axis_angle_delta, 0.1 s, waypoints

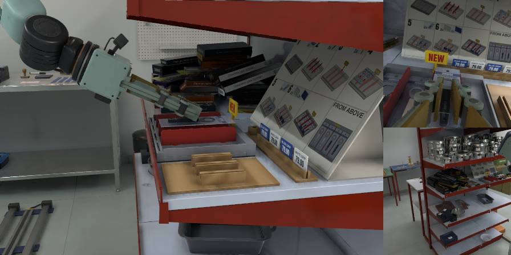R 884 -554 404, 89 -1 -45, -2 -100 0, 15. Base. Camera 745 -1328 599, 18 94 -29, 98 -18 0

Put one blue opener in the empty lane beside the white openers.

position: 0.2 0.1 -0.9; rotation: -0.04 1.00 0.00 4.2; gripper: 0.0
base: 0.0 0.0 0.0
